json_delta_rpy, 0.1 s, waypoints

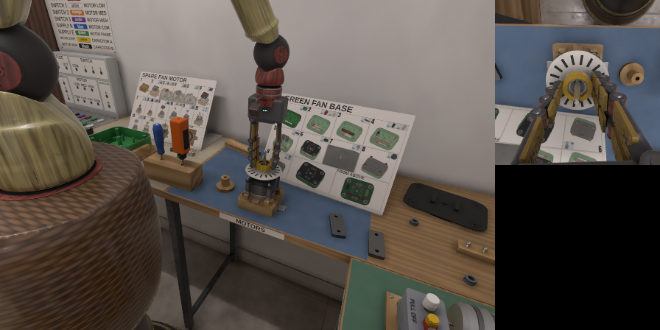R 382 -328 147, 0 0 -100, 5 100 0, 44. Base. Camera -242 -489 484, 83 28 -48, 33 -94 3

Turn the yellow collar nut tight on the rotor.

{"arm": {"rotation": {"roll": 0.0, "pitch": 0.1, "yaw": -29.0}, "grip": 0.26}, "base": {"forward": 0.7, "left": -0.1, "turn_left": 0.0}}
